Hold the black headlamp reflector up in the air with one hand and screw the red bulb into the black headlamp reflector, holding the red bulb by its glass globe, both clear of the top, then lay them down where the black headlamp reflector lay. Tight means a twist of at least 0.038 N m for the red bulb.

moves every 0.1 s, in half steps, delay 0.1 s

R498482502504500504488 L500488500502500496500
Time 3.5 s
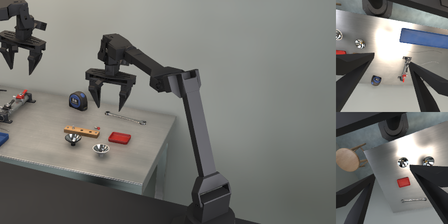C525 R467670604501600499403501526066 L395654626499600499404499527066

R487496519505488510500 L517510507505506492500
R468518549508468519481 L541546517511516485500
R452542580512446529500 L570582525518526477500
R444554603519434535488 L592606529526536470500
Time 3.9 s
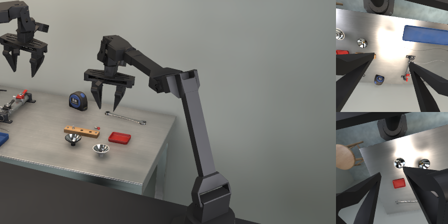C525 R465671606498600499402498519042 L397656627502600501404501530066

R443558619527428540500 L605616530531542464500
R445558627535426541494 L608620526537546459500
R452558632541428539500 L604618518543548455500
R458558636549430536500 L599612510548550452500
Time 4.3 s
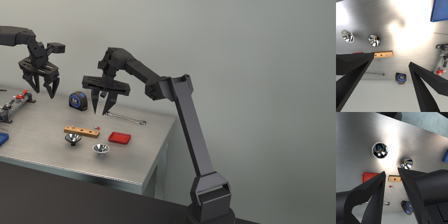C525 R455685624475597506407478469024 L414678632525596515417513554066

R468560639557432534500 L588600497552550452500
R481558640562436529500 L573588486554550452500
R492552635564446525500 L556570476555546454500
R503542622562456519500 L538550471551538458500
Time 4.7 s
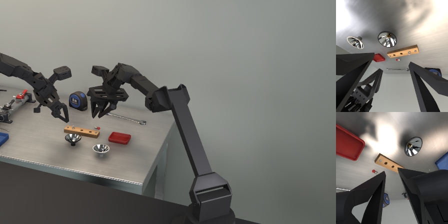C525 R451699645455588518433480428024 L428696632554579529441512580066

R508526600553468514500 L522530472541528465500
R508510576541478511500 L512514475532520473500
R502494550529488508500 L507504481521514482500
hold
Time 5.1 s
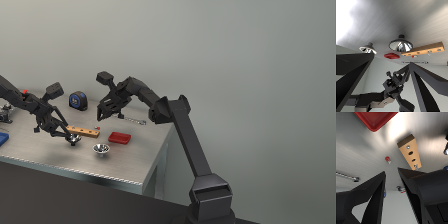C525 R453708660445578530450498414024 L431702627572561535456501590066

hold
hold
L502494500502500498500
hold
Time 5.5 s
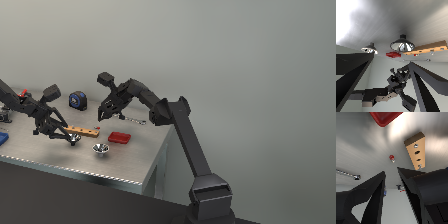C525 R453709661444577532450500413024 L431702627574558535457500590066

hold
hold
R488500503504500504500 L495514514495494492500
R482524497502500502500 L488534529491490489500
R482538495 L497540538491490487500
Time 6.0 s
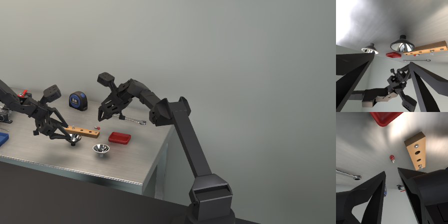C525 R453709661444577532450500413024 L431703627574558535457500590066

R481536493 L511532537495496488500
R486520497 L526520526
R492508503 L538504519
L535496517504502496500
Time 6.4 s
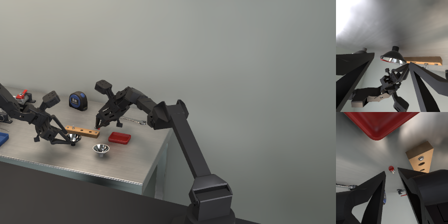C525 R451716660445577531450500413024 L431711632575556535453508588066

L529492514
L521490510
hold
hold
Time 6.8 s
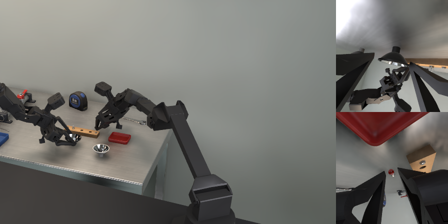C525 R451718660444577531451500413024 L434712633575556535454507588066

hold
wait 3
R496488504504500502494 L511478507
R496488504504500502490 L511472509504500494492
L511470511
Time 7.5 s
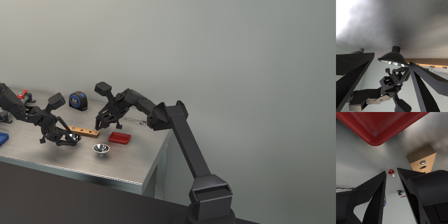C525 R451718661444577532450500413018 L434712633575556535454507588066

hold
hold
hold
L513468509
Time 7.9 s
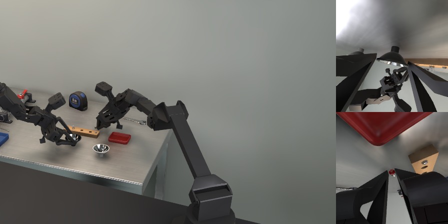C525 R451718661444577532450500413013 L434712634575556535454507588058

hold
hold
R494488500502500502496 L513470509503498492496
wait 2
L513470507504500494497
hold
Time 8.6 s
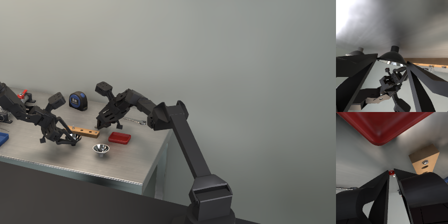C525 R451718661444576532450500413010 L434712634575556535453507588055

hold
L513470507504500494496
L513470507504500494509
hold
hold
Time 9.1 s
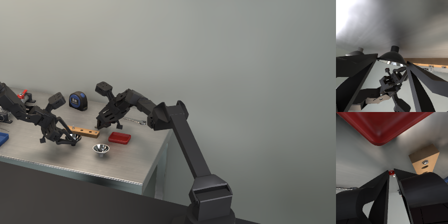C525 R451718661444576532450500413010 L434712634575556535453507588055

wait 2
R496458498 L511478507
R500430498504500502500 L513486509
R502410496 L517488511502500496500
R502394496 L523490512
R502382500 L527490514
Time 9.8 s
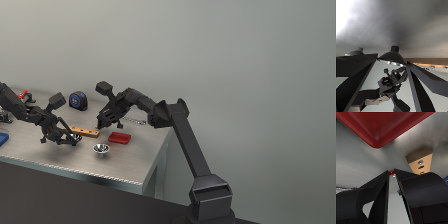C525 R452716660445578531450499413010 L435712634575555535453507588055

R502384500 L529492514502500498500
R504390500 L529494512
R506396500 L527494512
R504406502 L523494510
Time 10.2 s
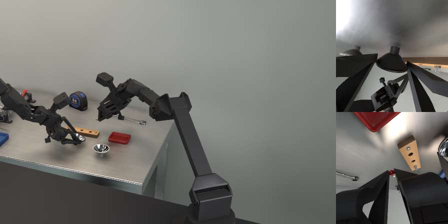C525 R453707658445578531450499413010 L438713636575556535453507588055

R504416504 L521494508
R502426504
hold
hold
